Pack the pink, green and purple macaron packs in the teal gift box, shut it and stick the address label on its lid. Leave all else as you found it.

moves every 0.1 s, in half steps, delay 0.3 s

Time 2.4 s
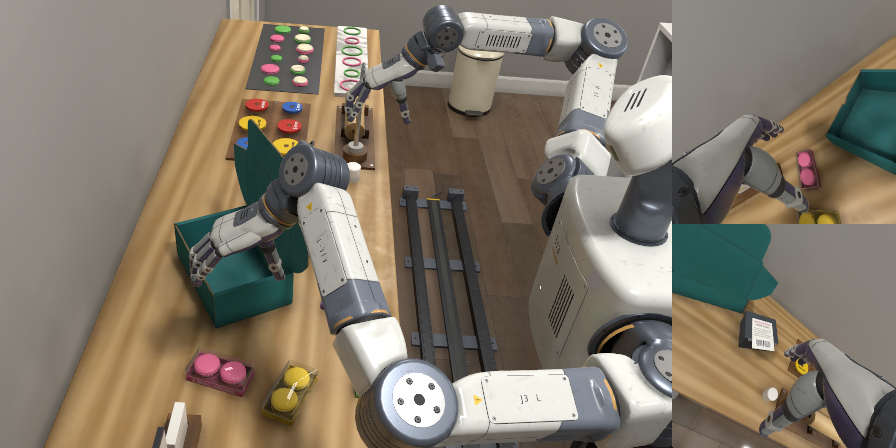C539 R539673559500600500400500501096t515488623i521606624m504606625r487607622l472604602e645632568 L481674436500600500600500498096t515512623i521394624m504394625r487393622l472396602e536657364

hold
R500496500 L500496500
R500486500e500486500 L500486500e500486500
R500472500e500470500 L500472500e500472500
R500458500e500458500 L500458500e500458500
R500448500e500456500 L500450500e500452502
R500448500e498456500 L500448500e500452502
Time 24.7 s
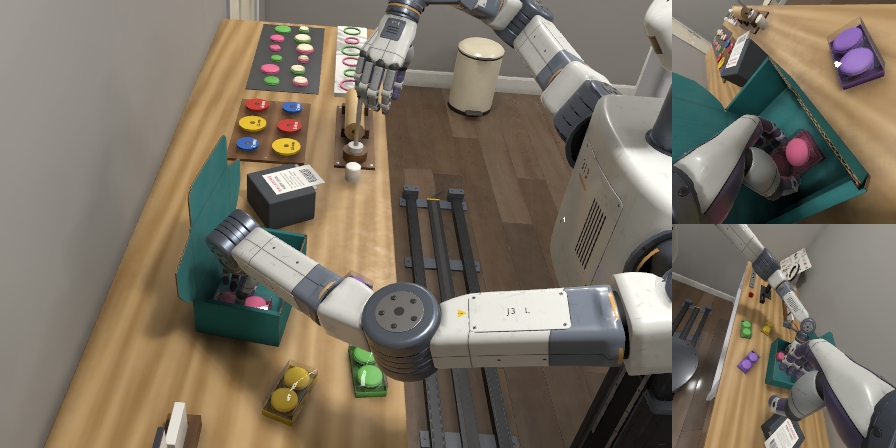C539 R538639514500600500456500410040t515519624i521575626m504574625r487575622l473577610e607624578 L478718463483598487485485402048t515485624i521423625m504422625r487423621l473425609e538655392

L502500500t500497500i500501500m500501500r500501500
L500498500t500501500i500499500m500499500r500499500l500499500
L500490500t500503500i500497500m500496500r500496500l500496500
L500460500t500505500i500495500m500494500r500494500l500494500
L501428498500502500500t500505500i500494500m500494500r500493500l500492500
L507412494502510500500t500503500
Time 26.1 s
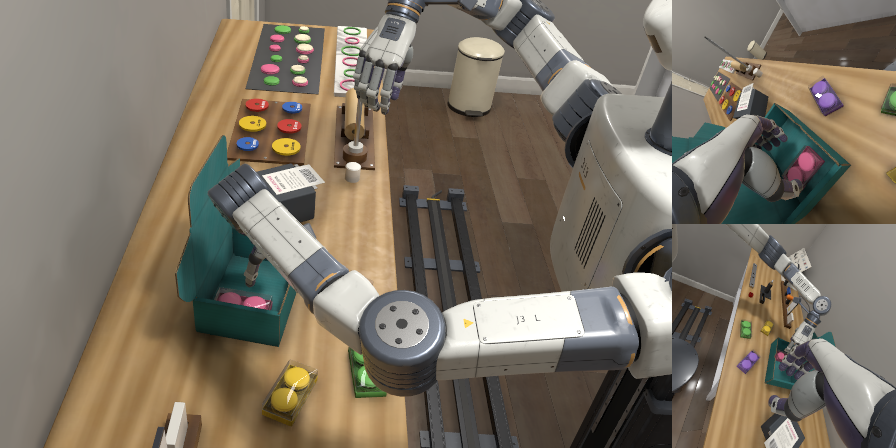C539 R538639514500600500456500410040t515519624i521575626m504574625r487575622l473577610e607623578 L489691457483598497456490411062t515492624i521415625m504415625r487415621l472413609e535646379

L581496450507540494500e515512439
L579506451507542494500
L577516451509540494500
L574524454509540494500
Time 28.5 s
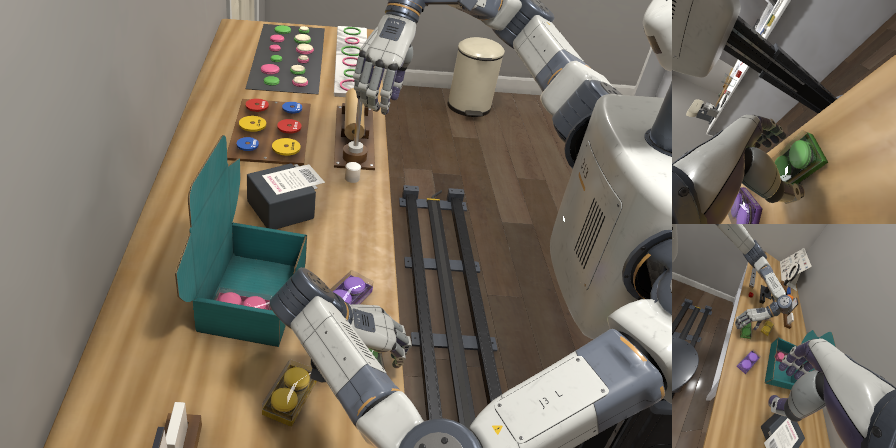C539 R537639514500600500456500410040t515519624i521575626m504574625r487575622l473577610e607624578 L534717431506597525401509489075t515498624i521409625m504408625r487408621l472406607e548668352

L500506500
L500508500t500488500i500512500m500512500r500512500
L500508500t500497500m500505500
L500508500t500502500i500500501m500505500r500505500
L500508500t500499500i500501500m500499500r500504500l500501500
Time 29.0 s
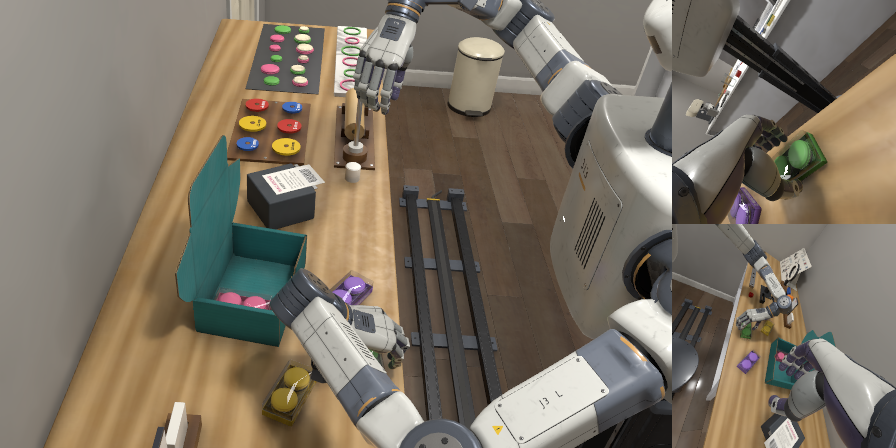C539 R537639514500600500456500410040t515519624i521575626m504574625r487575622l473577610e607624578 L534717431506597525401509489056t515489624i521418625m504417625r487417622l472420610e548668352

Lt500493500i500504500m500500499
L498504500t501488499i500506499r500501500
Lm500502500r501502500
L500496500t501488498i500507499m500504500l500503500
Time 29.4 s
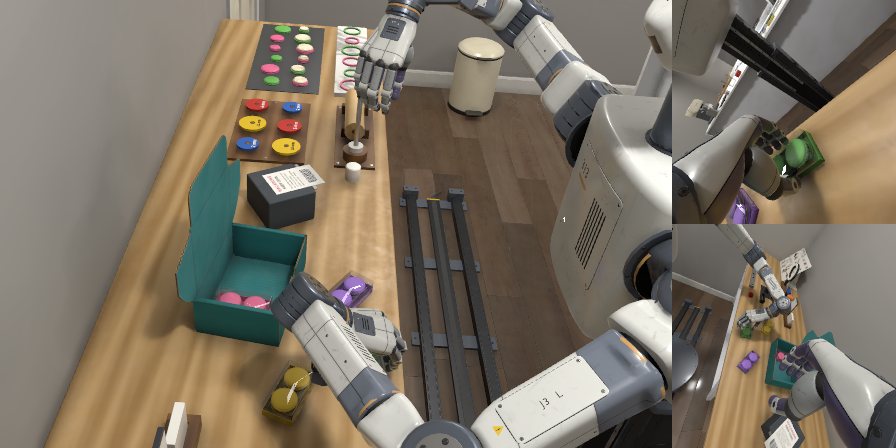C539 R538639514500600500456500410040t515519624i521575626m504574625r487575622l473577610e607624578 L534719431506597525401509489051t515488624i521421626m504422625r487424622l472423609e548669352

L500474500498498500500i500508499m500505500
L498448500498494500500e491474490
L492428508500482500500t500489499e492466481
L485420516502470500500r500503499
L478422528502462500500
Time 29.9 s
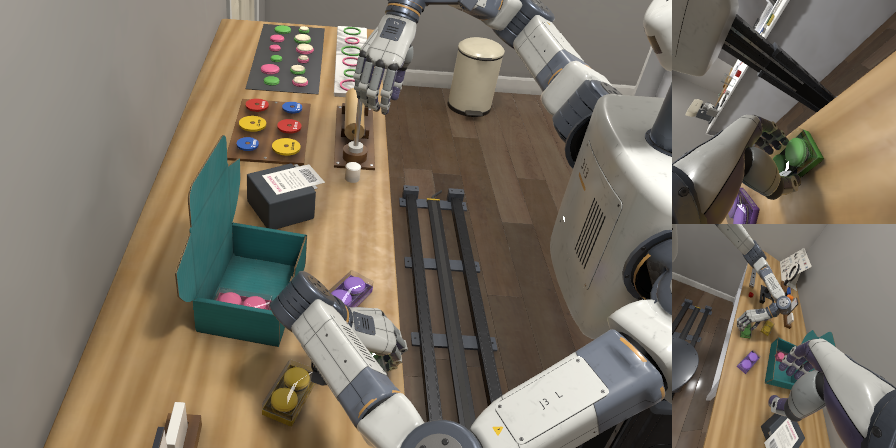C539 R537639514500600500456500410040t515519624i521575626m504574625r487575622l473577610e607624578 L534717431506597525401509489048t516485624i521423625m504422625r488424622l472426609e548668352

L469428536500460500500
L461436546500460500500
L457442553500460500500
L455450556502462500500
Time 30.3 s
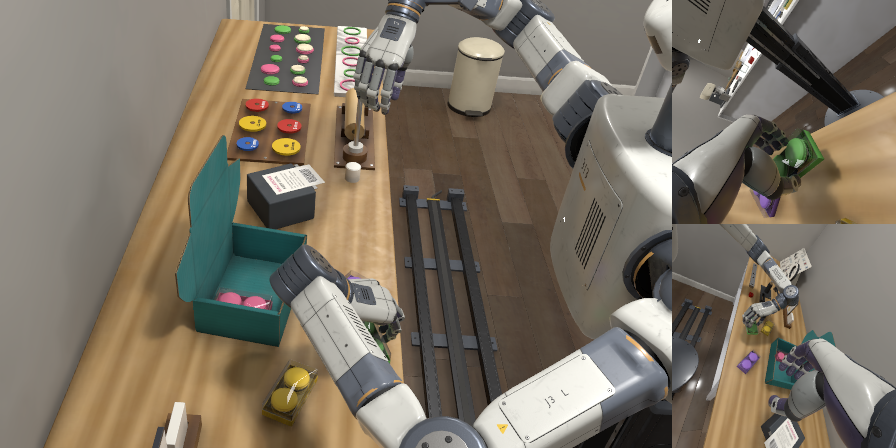C539 R538639514500600500456500410040t515519624i521575626m504574625r487575622l473577610e607624578 L531702434501597526405509471048t516486624i521424625m504423625r488425621l472426609e546662349

L452456558502462501500
L449464561500460502500e480474536
L445472564500460500500e480474539
L441480565500460500500t499488498i499506499r500500501
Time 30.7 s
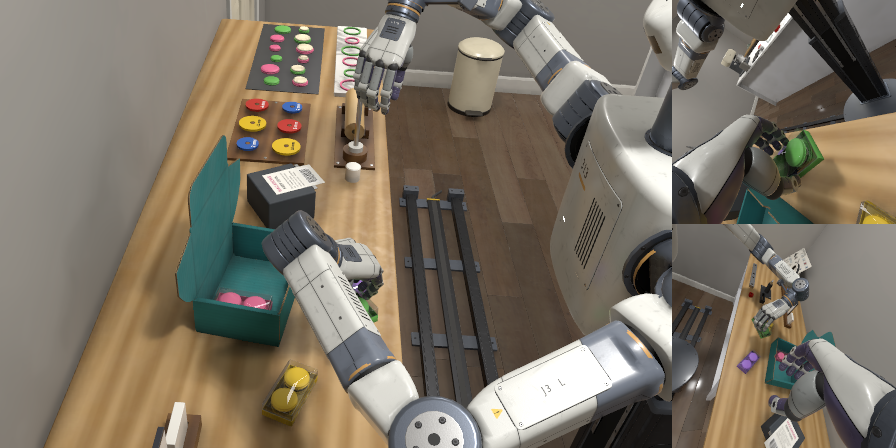C539 R537639514500600500456500410040t515519624i521575626m504574625r487575622l473577610e607624578 L523690444494597525416509446048t516486624i521424625m504423625r488425621l472426609e543658353

L440488567500462502500
L437496566500462502500
L435504566500462502500t500488499i500507499r500502500
L431512565500460502500
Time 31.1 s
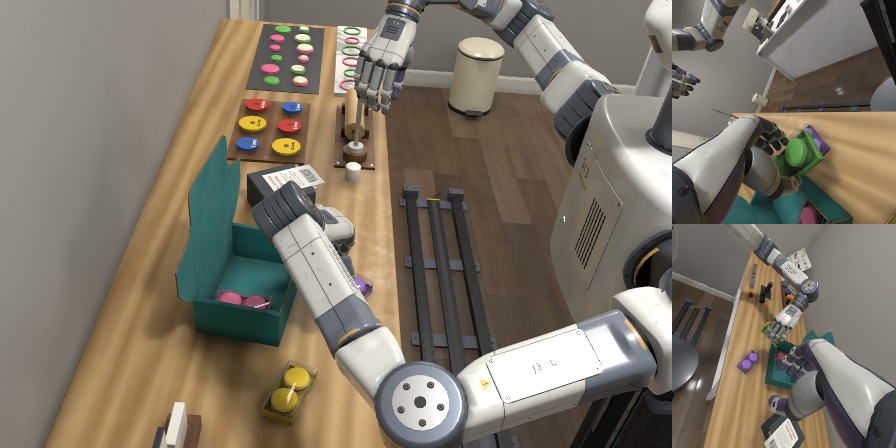C539 R538639514500600500456500410040t515519624i521575626m504574625r487575622l473577610e607623578 L511684457487597523435509425048t515486624i521424625m504423625r488425621l472426609e539653361

L431520563500460500500
L430528561500460500500e495490565
L432538559500462502500
L443544548499466502500
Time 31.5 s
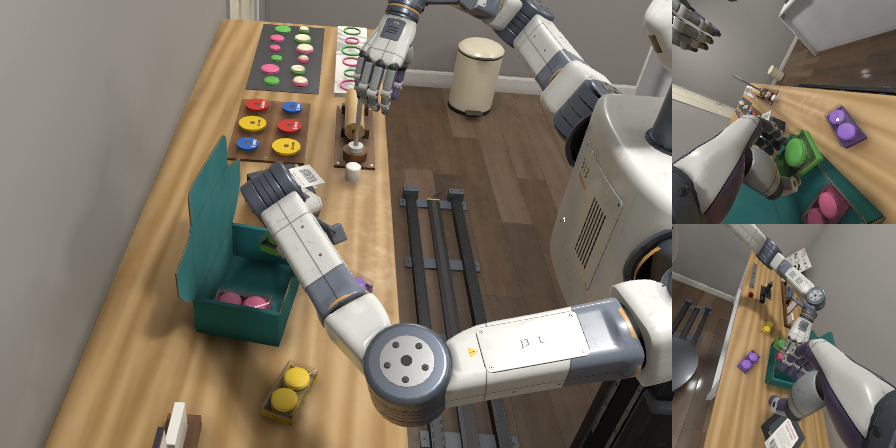C539 R538639514500600500456500410040t515519624i521575626m504574625r487575622l473577610e607623578 L498684470482597518457509410048t515486624i521423625m504423625r487425622l472426609e536651373

L461548534499472502500
L479534517500482502500
L493516504
hold
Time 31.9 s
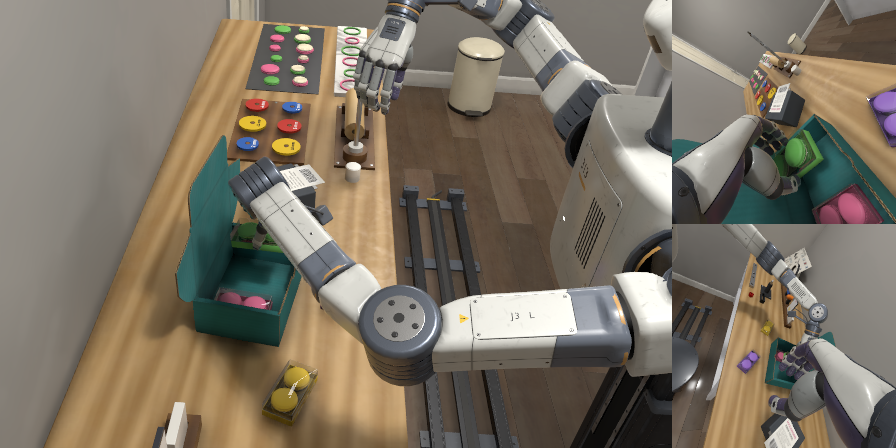C539 R537639514500600500456500410040t515519624i521575626m504574625r487575622l473577610e607623578 L484691481478597513482509402048t515485624i521423625m504423625r487425622l472426609e536650387

hold
hold
L500536498
L500570498e507524504
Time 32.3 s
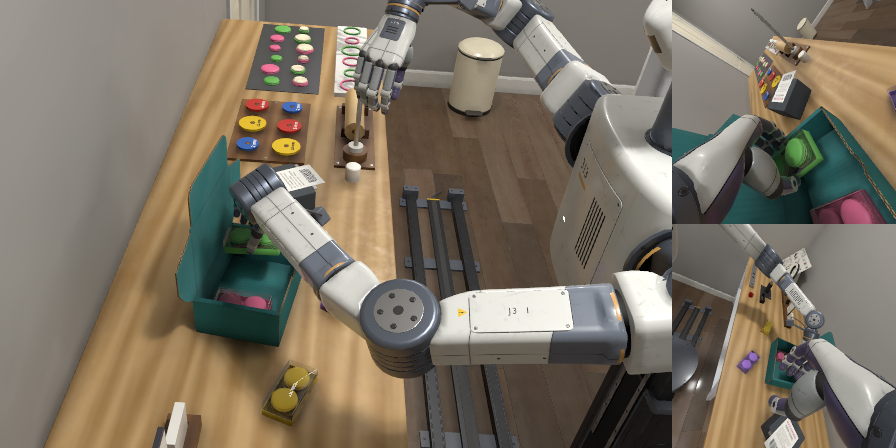C539 R537639514500600500456500410040t515519624i521575626m504574625r487575622l473577610e607623578 L481695483477597511490509401048t515485624i521423625m504423625r487425622l472426609e536651390

L500588498e506520509
L498574499e504510509
L500562498e504514509
L502546500
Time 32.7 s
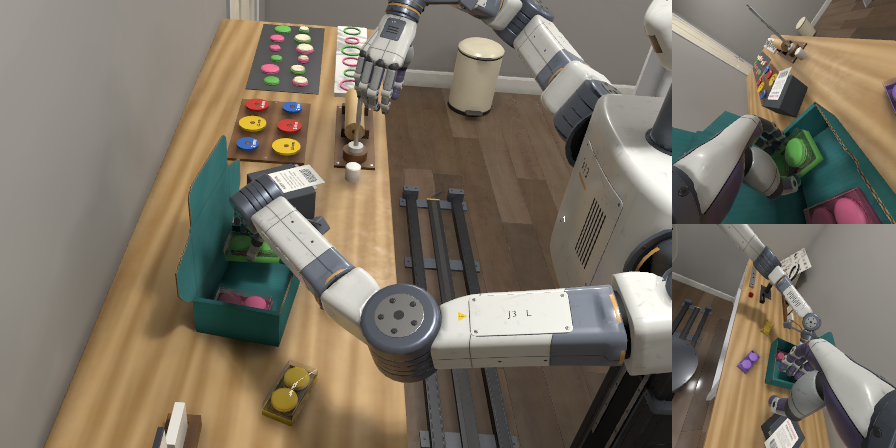C539 R538639514500600500456500410040t515519624i521575626m504574625r487575622l473577610e607623578 L482702483477597511490509401048t515486624i521423625m504423625r487425622l472426609e537654390

L502534500
L500524500
L500514500
hold
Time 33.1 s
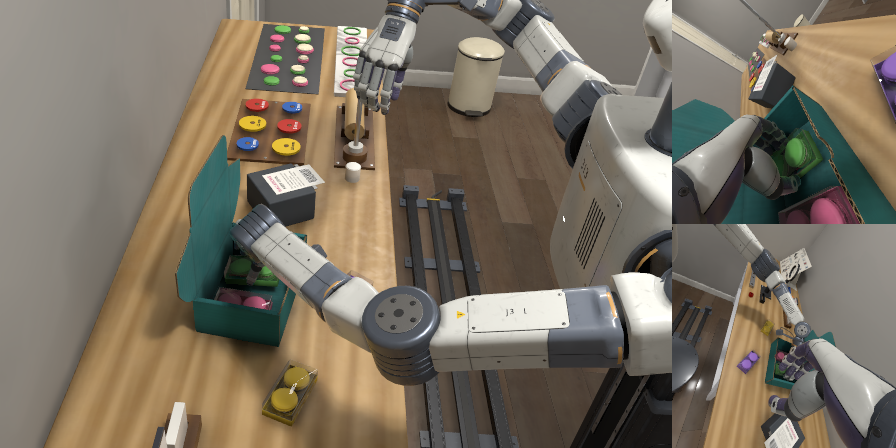C539 R538639514500600500456500410040t515519624i521575626m504574625r487575622l473577610e607624578 L481715483477597511489509401048t515485624i521423625m504423625r487425622l472426609e538657392

hold
hold
L498500500t500494500i500503500m500502500r500501500
L498498500t500499500i500499500m500500501r500501500
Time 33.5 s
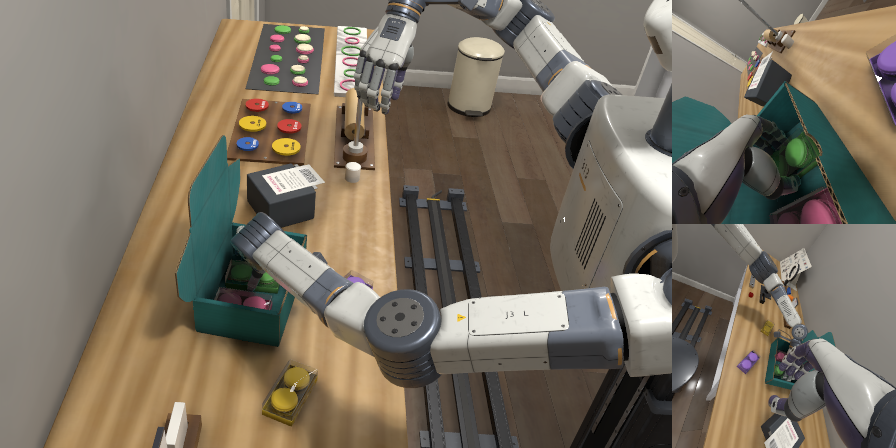C539 R538639514500600500456500410040t515519624i521575626m504574625r487575622l473577610e607624578 L482718483476596511489509401048t515486624i521424625m504423625r487425622l472426609e539659393

L500494500t500502500i500498500m500498500r500498500l500498500
L500488500t500504500i500496500m500496500r500495500l500495500
L500460500t500506500i500493500m500493499r500491500l500487500
L501428498500496500500t500504500r500491500
L516406490502486500500
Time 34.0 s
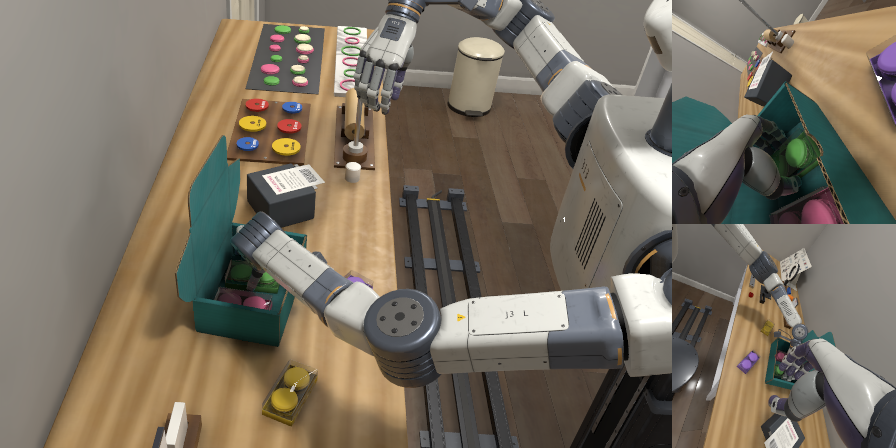C539 R538639514500600500456500410040t515519624i521575626m504574625r487575622l473577610e607624578 L481717483476596511489509401050t515487625i521422626m504422626r487425622l472426609e539659392

L537404481503476497500m500499500r500498500l501498500e480434424
L561420471505468497500t500499500
L579442467505462495500
L589462469504460493500
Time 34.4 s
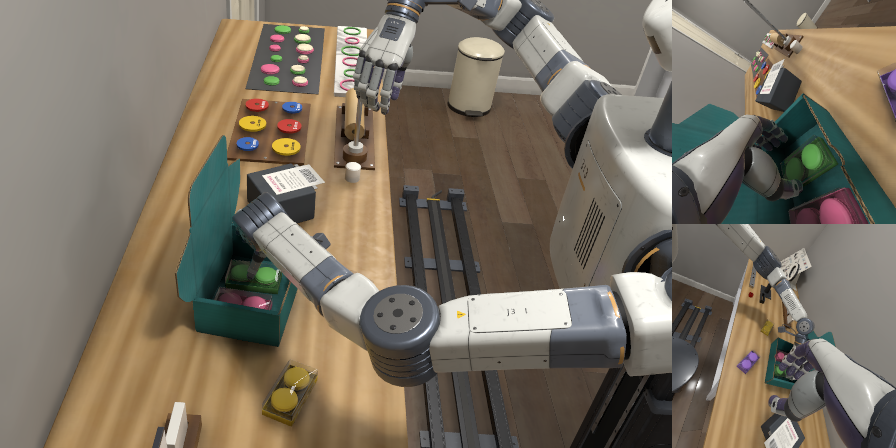C539 R537639514500600500456500410040t515519624i521575626m504574625r487575622l473577610e607624578 L482705482476597510493509401062t515492625i521415626m504415625r487415622l472413609e536652387

L589472477504458493500
L585488484504458491500
L580500492504458491500
L571512498504458491500
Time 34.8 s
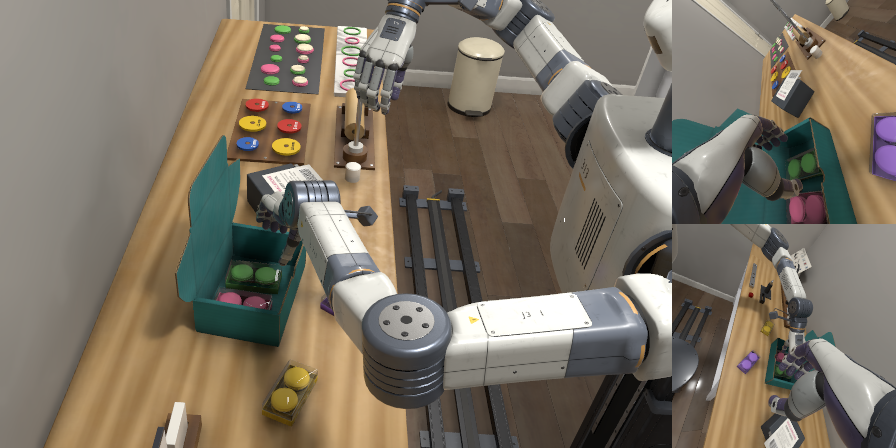C539 R538639514500600500456500410040t515519624i521575626m504574625r487575622l473577610e607624578 L496692476476597507518512402061t515491625i521415626m504415625r487415622l473413610e535640370

L567520505504458491500
L557528507504460489500
L549534507504460489500
L538538505502462489500e504534534
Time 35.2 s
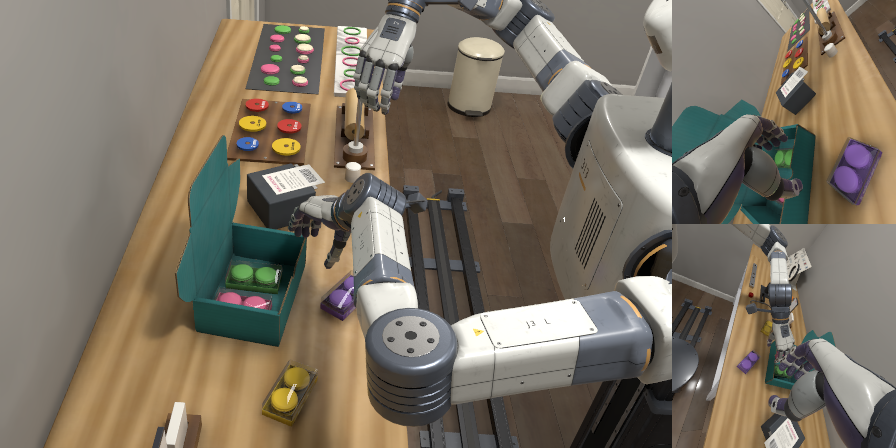C539 R538639514500600500456500410040t515519624i521575626m504574625r487575622l473577610e607624578 L513691473479598504546513412061t515491625i521415626m504415625r487415622l473413610e535642367

L530540503502464491500
L518536500503470493500
L510532500503476493500
L504518499501486496500
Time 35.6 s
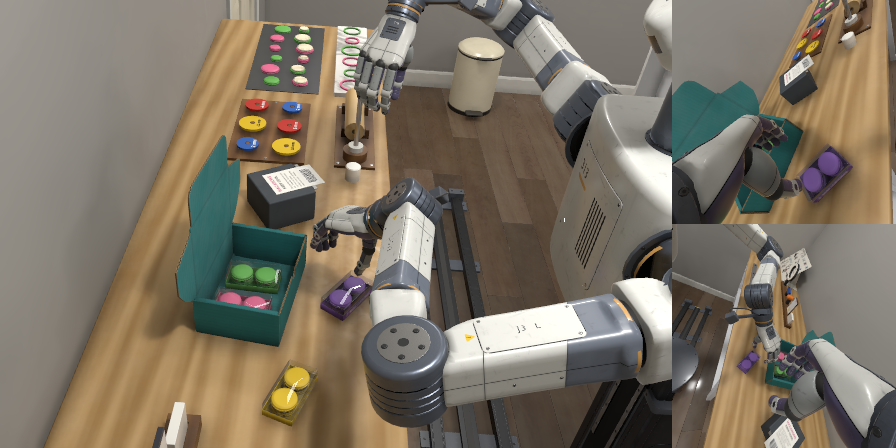C539 R538639514500600500456500410040t515519624i521575626m504574625r487575622l473577610e607623578 L523698475486599501569511428061t515491625i521415626m504415625r487415622l473413610e536650373

R500500500 L502508500
hold
L500500500
hold
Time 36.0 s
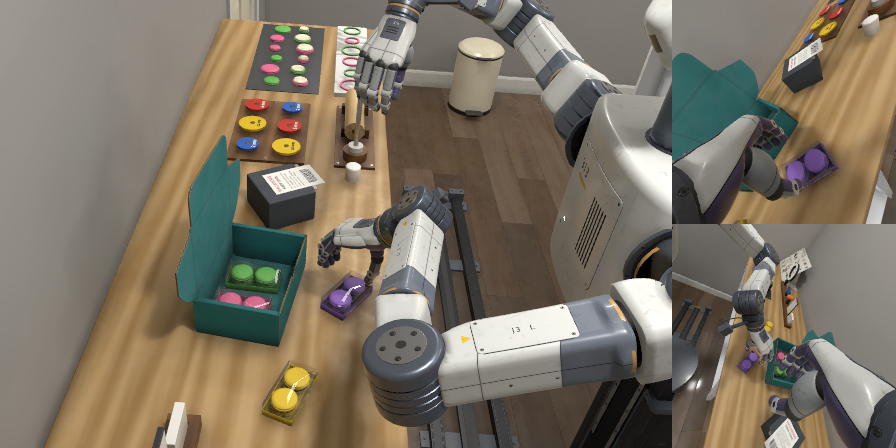C539 R538639514500600500456500410040t515519624i521575626m504574625r487575622l473577610e607623578 L526704475490599501581509442061t515491625i521415626m504415625r487415622l473413610e537656377

L498516500t500507500i500493500m500493500r500493500l500494498
L498546500
L500564500e511532502
L500560500e509526502
L500540500
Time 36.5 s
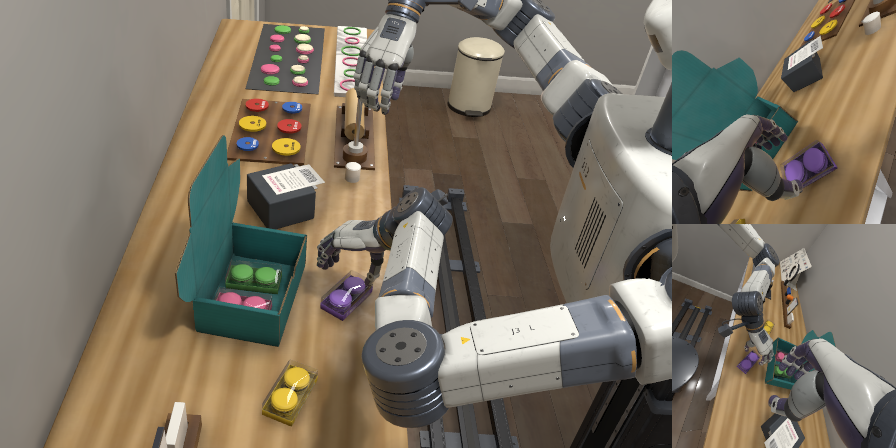C539 R538639514500600500456500410040t515519624i521575626m504574625r487575622l473577610e608623578 L526706475490599501581509442068t515494625i521411626m504411625r487411622l473410609e538656377

L500518500
hold
hold
L500502500t500495500i500505500m500506500r500506500l500508502
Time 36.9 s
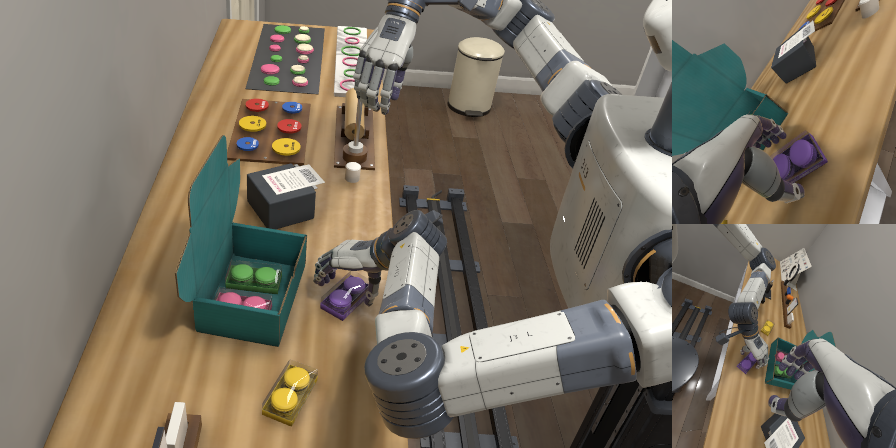C539 R538639514500600500456500410040t515519624i521575626m504574625r487575622l473577610e607624578 L526716475490599501581509442075t515498625i521408626m504408625r487408622l473407608e539662377

L500506500t500489500i500511500m500512500r500512500l500516502
L500508500t500489500i500511500m500512500r500512500l500514501
L500508500t500490500i500511500m500511500r500511500l500504500
L500508500t500492500i500505500m500505500r500505500l500502500
L500508500t500502500i500505500m500504500r500504500l500501500
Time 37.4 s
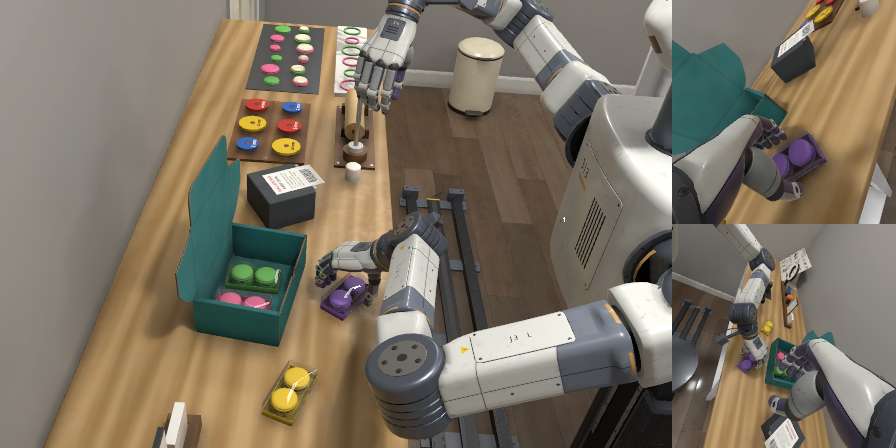C539 R538639514500600500456500410040t515519624i521575626m504574625r487575622l473577610e607623578 L526717475490599501581509442065t515493625i521413626m504414625r487414622l473415610e540662377

Lt500498500i500501500m501500500r500501500l500504500
L500506500t501493499i500503499m500501499
L500502500t501488498i500503499r500501500
L500494500m500501500
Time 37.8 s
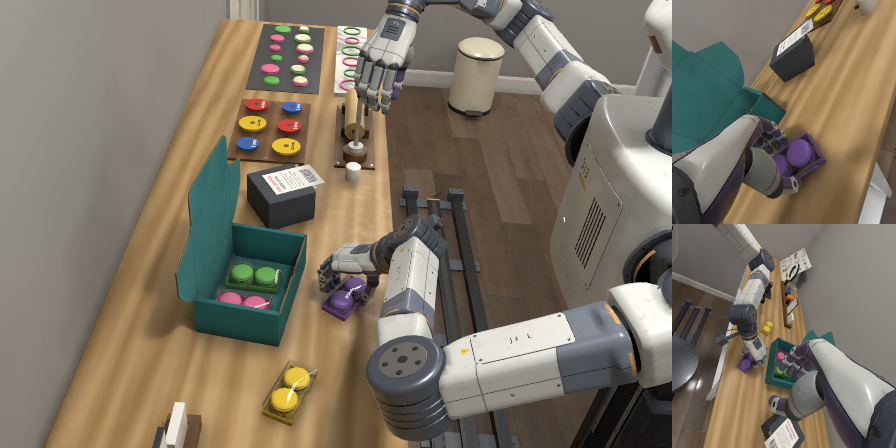C539 R538639514500600500456500410040t515519624i521575626m504574625r487575622l473577610e607623578 L526718475490599501581509442050t515487625i521422626m504422625r487422622l473422610e540663377

L500468500500498500500t501488499i500507500m500504500l500502500
L494440499498494500500t500490499m500505500r500502499
L475414500496482499500i500508499e481450517
L454404498496472499500t500489499
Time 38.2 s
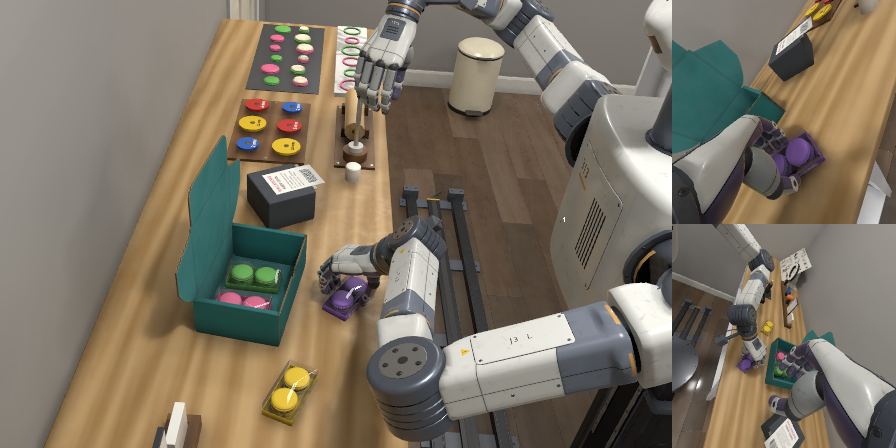C539 R538639514500600500456500410040t515519624i521575626m504574625r487575622l473577610e607624578 L526719475490599501581509442048t516485624i521422625m504422625r487422622l472425610e540663377

L430410498496470499500
L413426498496472499500
L397442497498474499500e491460523
L391458499500476500500e493466524
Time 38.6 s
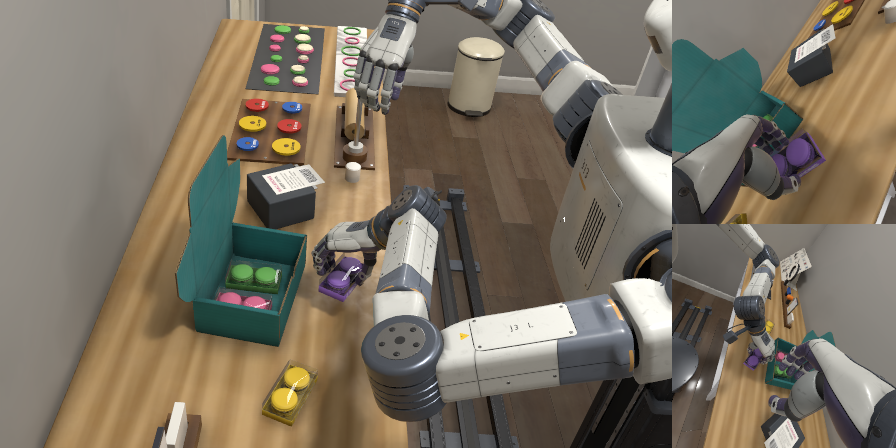C539 R538639514500600500456500410040t515519624i521575626m504574625r487575622l473577610e607623578 L521703474490599498587507451047t516486624i521423625m504423625r487423621l472426610e537655380

L387478500502476501500e497478530
L385496500503478503500e499488533
L402520500505482503500
L422534500505484505500
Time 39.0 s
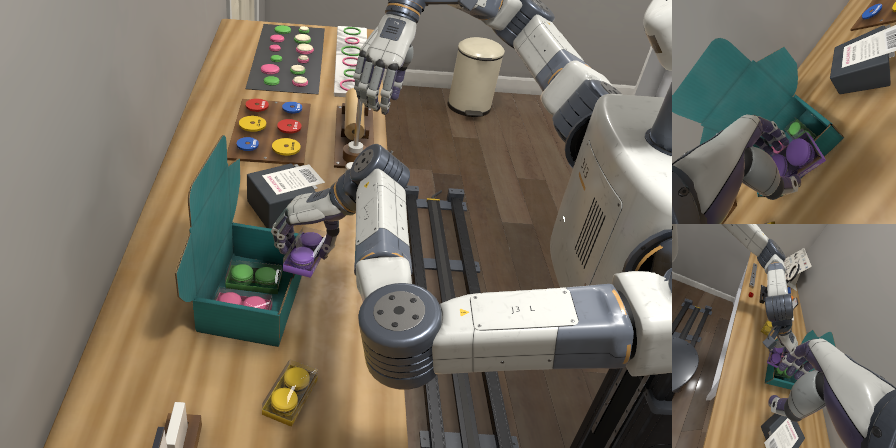C539 R538639514500600500456500410040t515519624i521575626m504574625r487575622l473577610e607623578 L502691474492600495594506467047t516486624i521423625m504423625r487423621l472426610e535647384

L457530500
hold
Lt499488498r501501500
hold
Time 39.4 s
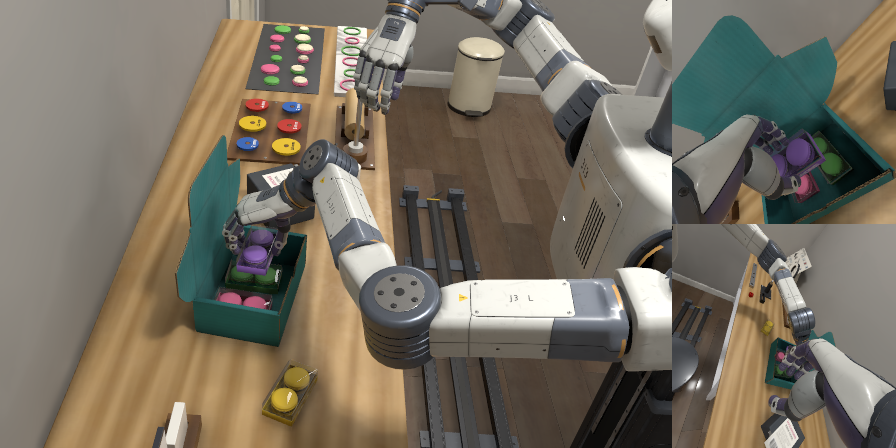C539 R537639514500600500456500410040t515519624i521575626m504574625r487575622l473577610e607623578 L482693473492600496598507481047t516486624i521423625m504423625r487423621l472426610e536647391

hold
L500534500
L499564502
L500572502
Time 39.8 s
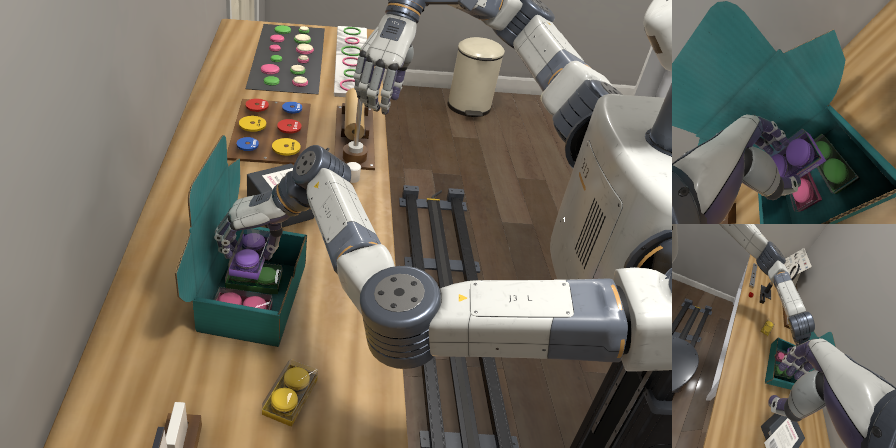C539 R538639514500600500456500410040t515519624i521575626m504574625r487575622l473577610e607623578 L480695474491599496598509482047t515486624i521423625m504423625r488423621l472426610e536648391

L500554502
L500538500
L502528500e503508503
L500514500
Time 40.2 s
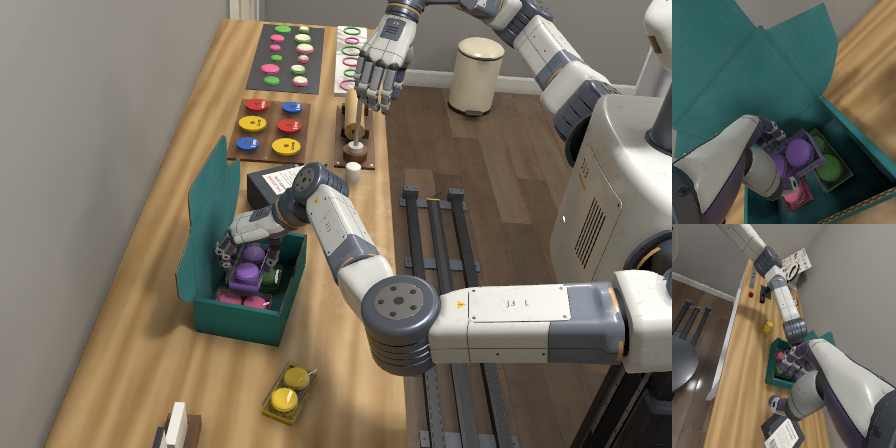C539 R538639514500600500456500410040t515519624i521575626m504574625r487575622l473577610e607624578 L480704474491599496598509482047t515486624i521423625m504423625r488423621l472426610e537653392

hold
hold
L502500500
hold
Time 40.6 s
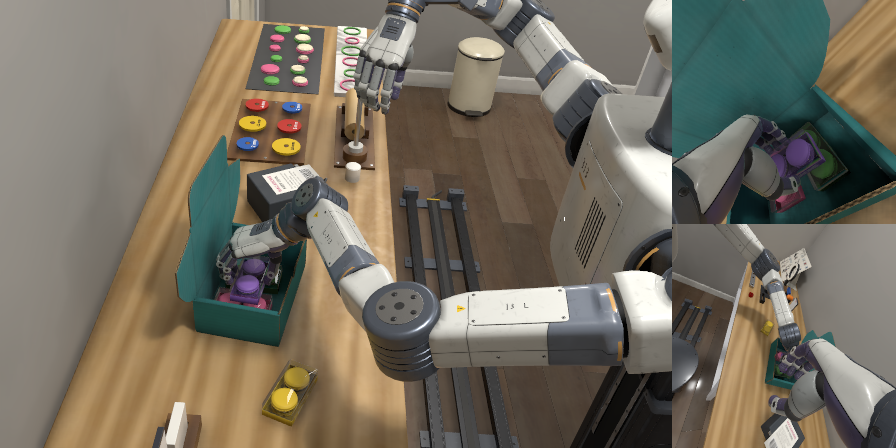C539 R538639514500600500456500410040t515519624i521575626m504574625r487575622l473577610e607623578 L480710474490599496598509482047t515486624i521423625m504423625r488423621l472426610e538655393

Lt501488499r500501500
R489500496499506504500t500503499i500497499r500498500l500498500 L500498500t501494500i500503500m500502500
R469500489494516512500t500508499i500495499m500499500 L500496500t499500500i500501500m500501500r500501500
R450502481491526516500t500503500i500498500m501500500 L500494500t500502500i500498500m500498500r500498500l500498500
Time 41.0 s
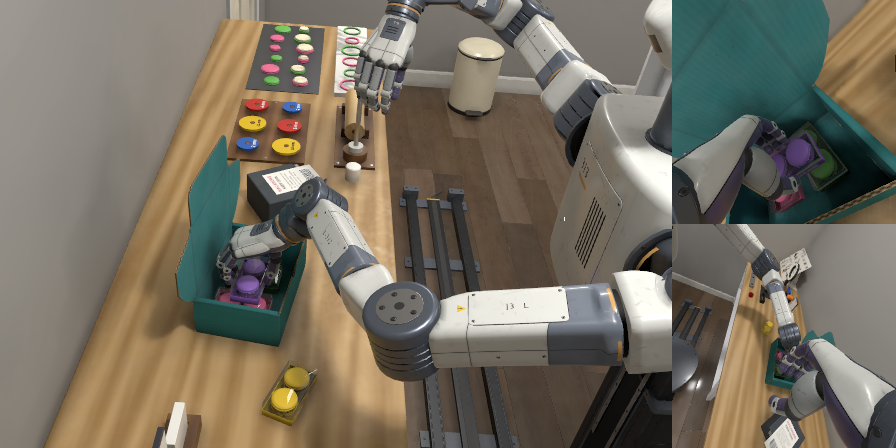C539 R538639514500600500456500410040t515519624i521575626m504574625r487575622l473577610e608623578 L480711474490599496598509482047t515486624i521423625m504423625r488423621l472426610e538656393

R441502475490530519500t500506500i500497500m500498500 L498492500t500504500i500496500m500495500r500495500l500495500
R436504474490532521500t500497501i500501501 L500480500502500500500t500506500i500492500m500491500r500492500l500487500
R436504474490534521500i500501500 L501460498508500500500t500504500m500494500
R436504474488534521500 L506448488516500500500t500501500
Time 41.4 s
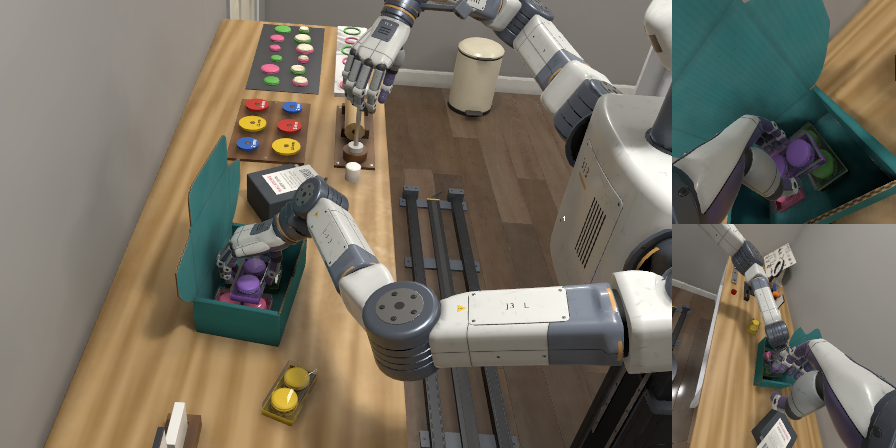C539 R530639511492600496446493416033t515524624i521571625m504574625r488573622l473575610e607623578 L480710474490599496598509482051t515488624i521422625m504422626r488422621l472425610e538655393

R436504472488534521500 L513450476529500499500
R436504472490534521500 L517458465536502498500
R435504470490534521500e467486491 L516464453541502499500e508518393
R434502470491534523500 L510470444541502499500e516518392
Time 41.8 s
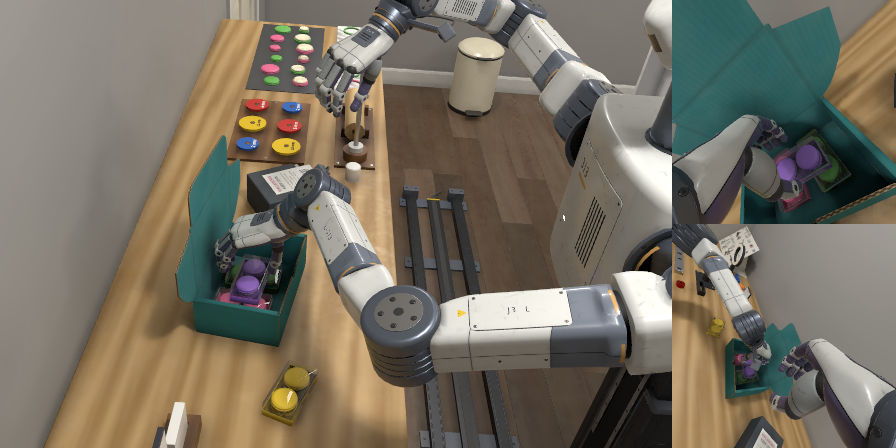C539 R517640506477597493430478432035t515522625i521572625m504572625r487573622l473575610e604623577 L481702473490599504598510483062t515492624i521415625m504415626r488415621l472413610e537654389

R434502472491534523500 L504476437541500499500
R436504472488534521500 L495480433541502499500
R436506472488534521500 L487488433541502499500
R434506472490534521500 L479496437541502499500
